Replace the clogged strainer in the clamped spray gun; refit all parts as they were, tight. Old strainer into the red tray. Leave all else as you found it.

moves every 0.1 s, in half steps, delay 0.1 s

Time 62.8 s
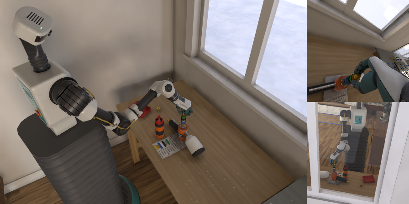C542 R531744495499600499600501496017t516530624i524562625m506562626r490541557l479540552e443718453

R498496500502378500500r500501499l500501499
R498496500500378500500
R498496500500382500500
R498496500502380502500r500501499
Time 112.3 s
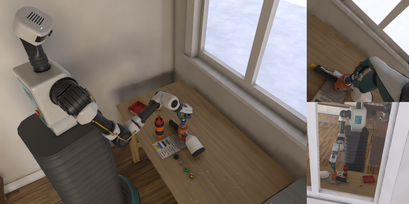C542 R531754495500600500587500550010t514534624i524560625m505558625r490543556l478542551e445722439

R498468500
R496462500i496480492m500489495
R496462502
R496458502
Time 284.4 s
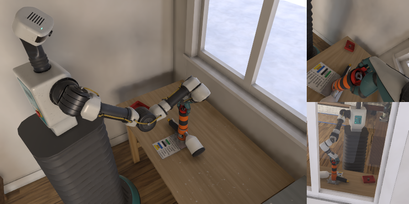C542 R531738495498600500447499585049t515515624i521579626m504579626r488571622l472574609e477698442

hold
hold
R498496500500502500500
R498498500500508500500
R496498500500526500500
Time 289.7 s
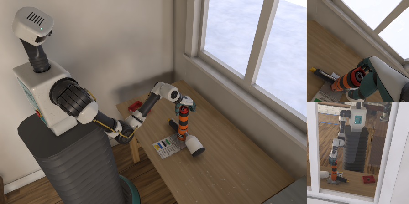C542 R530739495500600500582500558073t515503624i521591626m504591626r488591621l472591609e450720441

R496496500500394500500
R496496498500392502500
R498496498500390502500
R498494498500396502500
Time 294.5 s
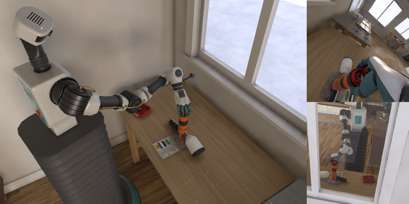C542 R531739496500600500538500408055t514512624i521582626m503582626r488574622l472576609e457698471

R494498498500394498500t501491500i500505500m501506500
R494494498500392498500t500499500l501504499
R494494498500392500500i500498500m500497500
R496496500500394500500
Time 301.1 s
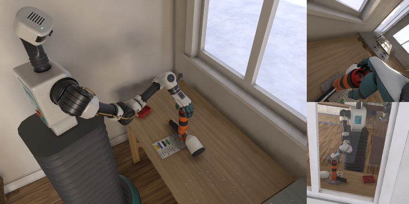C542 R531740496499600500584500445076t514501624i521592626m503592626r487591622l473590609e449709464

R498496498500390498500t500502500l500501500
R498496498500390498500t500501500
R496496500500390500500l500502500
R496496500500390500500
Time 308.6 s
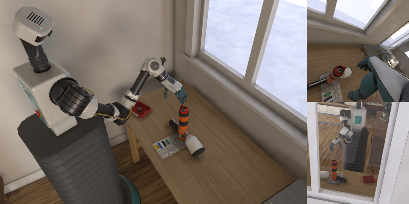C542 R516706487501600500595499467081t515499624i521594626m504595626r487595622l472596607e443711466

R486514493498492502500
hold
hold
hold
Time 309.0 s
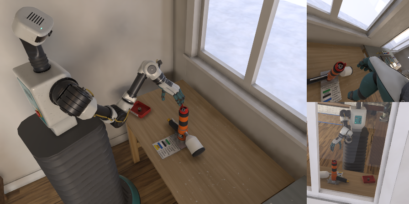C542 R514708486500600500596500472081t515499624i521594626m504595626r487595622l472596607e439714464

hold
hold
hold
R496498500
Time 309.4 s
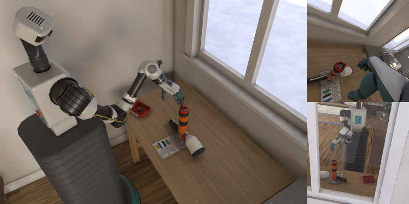C542 R514708486500600499596500472081t515499624i521594626m504595626r487595622l472596607e439714464

hold
hold
hold
hold
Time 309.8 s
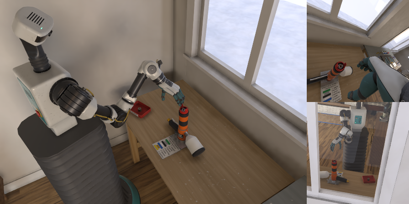C542 R513709486500600499596500472081t515499624i521594626m504595626r487595622l472596607e439714464

done
